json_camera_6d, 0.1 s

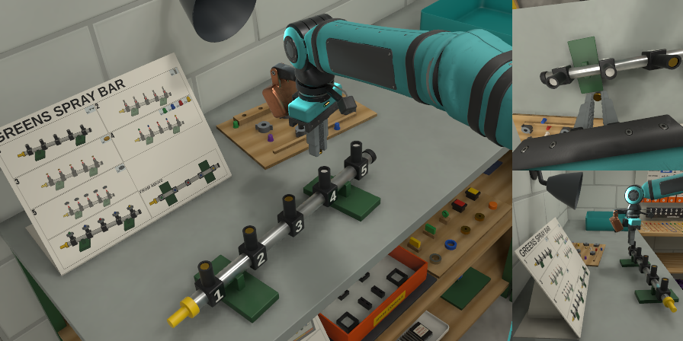R 122 -47 1102, 11 78 61, -64 53 -56, 15. Base. Camera 782, -10 -79 -61
{"arm": {"position": [0.122, -0.047, 1.102], "rotation": [0.758, 0.335, -0.560, -0.643, 0.525, -0.557], "gripper": 0.015}, "base": [0.000, 0.000, 0.000]}

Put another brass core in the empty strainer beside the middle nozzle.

{"arm": {"position": [0.128, -0.021, 1.070], "rotation": [0.757, 0.332, -0.562, -0.644, 0.521, -0.560], "gripper": 0.013}, "base": [0.000, 0.000, 0.000]}
